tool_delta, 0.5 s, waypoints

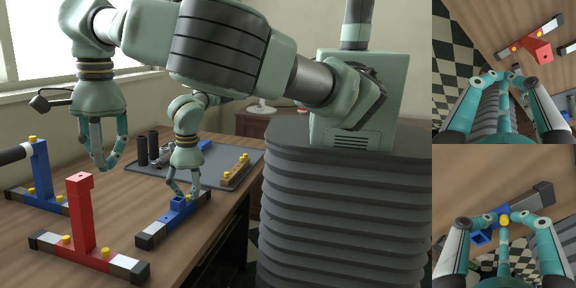R -70 428 828, 2 100 0, 100 -2 5, 27, tips 0 -21 146, 19 11 146, -19 11 146. L -198 220 545, 0 100 0, -92 0 40, 0, tips 0 7 147, 7 -4 148, -6 -4 148. Base. Camera 1280, 1 32 95, 100 -2 0

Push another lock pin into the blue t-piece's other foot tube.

R580550459501500481502t500498500i501501500m499500500 L500500500t500495498i494504497m507505496 B500500500
